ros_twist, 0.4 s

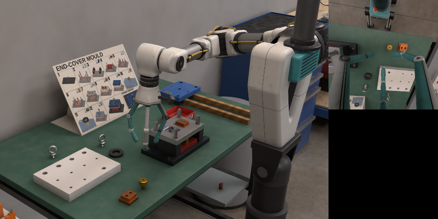R 420 60 1007, 2 4 -100, 38 92 5, 59, tips 0 -36 199, 31 18 200, -31 18 199. Base. Camera -415 1076 1735, 55 -73 -42, -79 -61 3

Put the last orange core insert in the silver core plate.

twist: {linear: {x: -0.038, y: 0.207, z: -0.058}, angular: {x: 0.02, y: 0.01, z: 0.91}}
gripper: {position: 0.060}
thumb: {thumb_x: 0.000, thumb_y: 0.000, thumb_z: 0.000}
index: {index_x: 0.000, index_y: 0.000, index_z: 0.000}
middle: {middle_x: 0.000, middle_y: 0.000, middle_z: 0.000}
cmd_vel: {linear: {x: 0.000, y: 0.000}, angular: {z: 0.000}}
